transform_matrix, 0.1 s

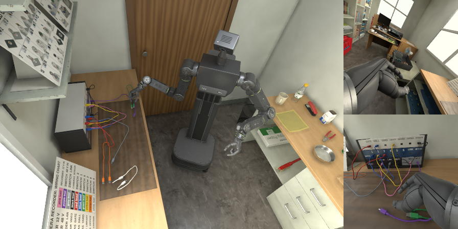R 204 -588 111, 67 18 -72, 26 -97 0, 11, tips 13 23 104, 13 56 105, 5 37 62, -8 34 55, -18 33 50. L 501 181 202, 56 -74 -37, -76 -64 11, 13, tips 13 -21 104, 13 -57 105, 5 -36 63, -8 -34 55, -18 -33 50. Base. Camera 1227 -69 1282, -64 -12 -76, -27 96 8
right matrix: 0.695 0.255 0.672 0.204 0.184 -0.967 0.176 -0.588 0.695 0.001 -0.719 0.111; gripper: 0.011; thumb: 0.013 0.023 0.104; index: 0.013 0.056 0.105; middle: 0.005 0.037 0.062; ring: -0.008 0.034 0.055; little: -0.018 0.033 0.050
left matrix: 0.321 -0.762 0.562 0.501 -0.221 -0.638 -0.738 0.181 0.921 0.113 -0.373 0.202; gripper: 0.013; thumb: 0.013 -0.021 0.104; index: 0.013 -0.057 0.105; middle: 0.005 -0.036 0.063; ring: -0.008 -0.034 0.055; little: -0.018 -0.033 0.050
base: 0.000 0.000 0.000

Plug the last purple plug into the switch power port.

right matrix: 0.661 0.397 0.637 0.202 0.287 -0.918 0.274 -0.589 0.694 0.002 -0.720 0.079
left matrix: 0.322 -0.761 0.563 0.501 -0.220 -0.638 -0.737 0.181 0.921 0.113 -0.373 0.202; middle: 0.005 -0.037 0.062; little: -0.018 -0.033 0.049
